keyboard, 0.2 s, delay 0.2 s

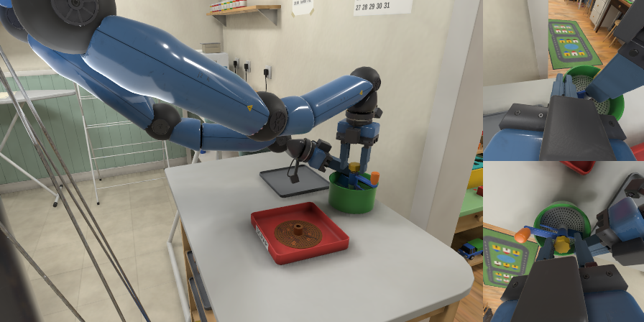R 296 359 805, 0 100 0, -79 0 61, 42. L 298 394 865, 91 42 1, 1 0 -100, 5. Base. Camera 476, -1 39 92, 100 2 0

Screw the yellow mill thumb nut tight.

R> r1 q21 L> x5
